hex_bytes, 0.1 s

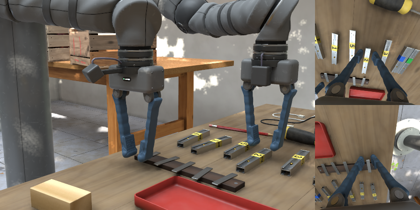R -40 221 649, 0 100 0, -79 0 61, 22. L 215 214 693, 0 100 0, 76 0 -65, 30. Camera 971, 0 20 98, 100 1 0

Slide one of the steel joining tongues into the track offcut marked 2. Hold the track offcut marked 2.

80080482F800800800D227FB7FF83A800800800C18
